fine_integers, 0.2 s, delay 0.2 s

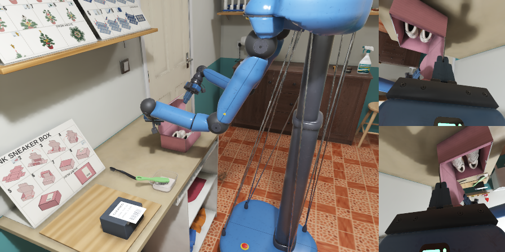R 588 -170 191, 26 66 -70, -93 36 -2, 2. L 593 147 191, 24 -67 -70, 94 33 1, 2. Base. Camera -97 1209 807, 38 -80 -46, -91 -42 -3
58811,-17044,19125,-13835,19909,5557,194,59333,14710,19107,14132,19757,-5728,219,0,0,0

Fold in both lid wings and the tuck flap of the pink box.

55839,-14711,18982,-7427,22485,2967,18,56295,12456,18946,7824,22369,-3231,0,-5,6,0
